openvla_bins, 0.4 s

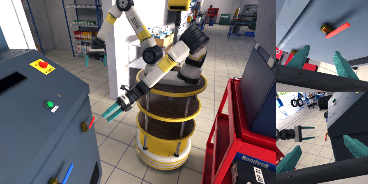R -287 -191 1007, 11 76 -64, -99 6 -9, 110. L -165 135 793, -75 62 -22, 14 48 87, 63. Camera 1405, 1 -87 -50

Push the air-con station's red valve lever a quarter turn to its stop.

128 128 128 128 128 128 255 105 126 157 130 133 139 147
